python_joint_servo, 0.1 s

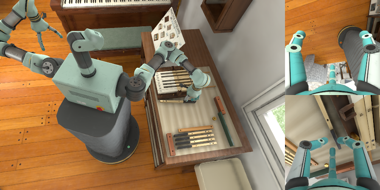R joints 83 10 98 114 67 105 58, 257 -555 92, 0 0 -100, 80 -60 0, 29, tips 0 -22 147, 20 12 147, -19 11 146. L joints 130 89 -101 123 -135 151 -76, 289 454 300, 0 0 -100, 64 -77 0, 142, tips 0 82 147, 71 -41 147, -71 -41 147. Torso joints 335. Base. Camera -339 -325 1082, 47 8 -88, 27 -96 5
right.servo_j([1.448, 0.182, 1.716, 1.998, 1.163, 1.824, 1.019])
right.gripper.move(0.029)
right.move_thumb(0.000, -0.022, 0.147)
right.move_index(0.020, 0.012, 0.147)
right.move_middle(-0.019, 0.011, 0.146)
left.servo_j([2.268, 1.560, -1.755, 2.142, -2.365, 2.640, -1.322])
left.gripper.move(0.142)
left.move_thumb(0.000, 0.082, 0.147)
left.move_index(0.071, -0.041, 0.147)
left.move_middle(-0.071, -0.041, 0.147)
torso.move(0.335)
base.move(0.000, 0.000, 0.000)

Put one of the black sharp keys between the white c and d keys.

right.servo_j([1.513, 0.174, 1.682, 2.028, 1.100, 1.818, 0.968])
right.gripper.move(0.022)
right.move_thumb(0.000, -0.018, 0.145)
right.move_index(0.015, 0.009, 0.145)
right.move_middle(-0.014, 0.008, 0.144)
left.servo_j([2.268, 1.561, -1.755, 2.142, -2.365, 2.641, -1.323])
